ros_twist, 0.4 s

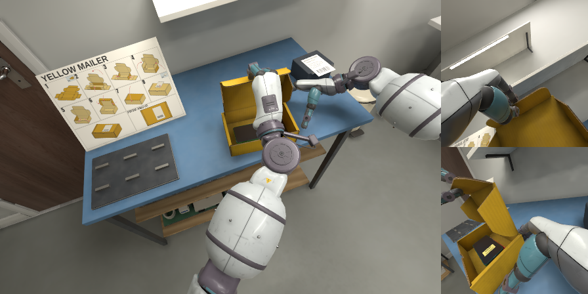R 812 -134 822, -25 72 -64, 94 33 0, 119, tips 21 -14 152, 30 129 153, 5 130 154. L 819 -8 1015, 91 -13 -39, -38 6 -92, 0, tips 22 -51 151, 31 -68 156, 6 -69 154. Base. Camera 377 206 1426, 55 -8 -83, -33 -94 -12

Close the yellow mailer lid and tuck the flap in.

right_twist: {linear: {x: 0.000, y: 0.000, z: 0.000}, angular: {x: 0.00, y: 0.00, z: 0.00}}
right_gripper: {position: 0.119}
right_thumb: {thumb_x: 0.000, thumb_y: 0.000, thumb_z: 0.000}
right_index: {index_x: 0.000, index_y: 0.000, index_z: 0.000}
right_middle: {middle_x: 0.000, middle_y: 0.000, middle_z: 0.000}
left_twist: {linear: {x: -0.002, y: 0.000, z: -0.058}, angular: {x: -0.05, y: -0.47, z: 0.01}}
left_gripper: {position: 0.000}
left_thumb: {thumb_x: 0.000, thumb_y: 0.000, thumb_z: 0.000}
left_index: {index_x: 0.000, index_y: 0.000, index_z: 0.000}
left_middle: {middle_x: 0.000, middle_y: 0.000, middle_z: 0.000}
cmd_vel: {linear: {x: 0.000, y: 0.000}, angular: {z: 0.000}}
